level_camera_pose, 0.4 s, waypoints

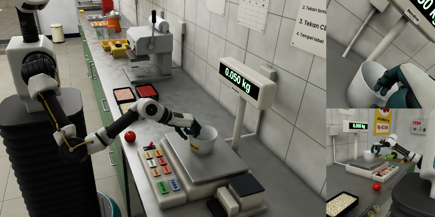R 107 643 913, 34 94 5, 93 -34 12, 23, tips 15 28 124, 24 66 126, 7 66 125, -10 41 65, -21 39 59. Camera 819, 0 49 87, 100 0 0
R527661478534594505593466512023t500500500i500500500m500500500r500500500l500500500

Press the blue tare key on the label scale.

R523655475532595499594468492023t500499500i500501500
